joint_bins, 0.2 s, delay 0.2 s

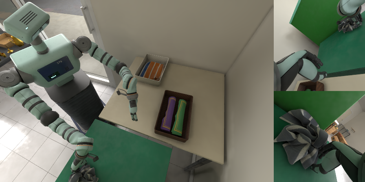R joints 67 4 -3 45 22 -134 150, 636 -218 13, 0 -3 -100, -1 -100 3, 28, tips 13 19 104, 18 59 105, 3 59 105. L joints 59 34 -15 83 73 -84 19, 673 170 153, 15 -7 -99, -82 55 -17, 19, tips 13 -23 104, 17 -55 105, 3 -56 105. Torso joints 176. Base. Camera 960 -13 838, -48 37 -79, 68 73 -7

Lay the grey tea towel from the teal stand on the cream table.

128 128 128 127 128 129 128 81 128 129 128 128 126 129 128 127 128 128 128 128 128 128 128 128 62 128 128 128 128 128 128 128 128 128 128 128 128 128
